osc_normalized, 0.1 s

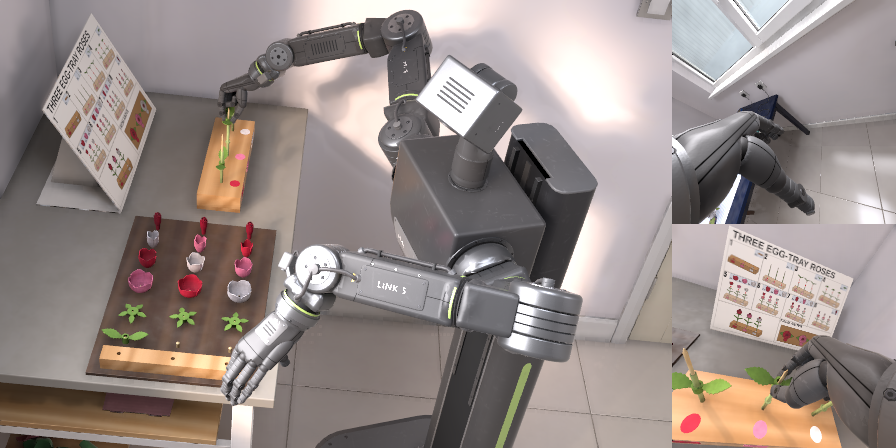R 325 -653 155, 21 27 -94, 79 -62 0, 2, tips 13 29 104, 13 50 105, 6 37 53, -9 36 47, -18 35 42. L 484 272 353, 0 0 -100, -94 -34 0, 81, tips 13 10 103, 18 -89 104, 3 -90 105, -11 -90 102, -24 -88 86. Base. Camera 726 1116 1402, -28 -71 -65, -95 29 10

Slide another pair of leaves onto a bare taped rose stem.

[0.001, -0.005, -0.006, 0.000, 0.000, 0.000, 1.00, 0.000, 0.000, 0.000, 0.000, 0.000, 0.000, 0.000, 0.000, 0.000, 0.000, 0.000, 0.000, 0.000, 0.000, 0.000, 0.000, 0.000, 0.000, 0.000, 0.000, 0.000, -1.00, 0.000, 0.000, 0.000, 0.000, 0.000, 0.000, 0.000, 0.000, 0.000, 0.000, 0.000, 0.000, 0.000, 0.000, 0.000, 0.000, 0.000, 0.000]
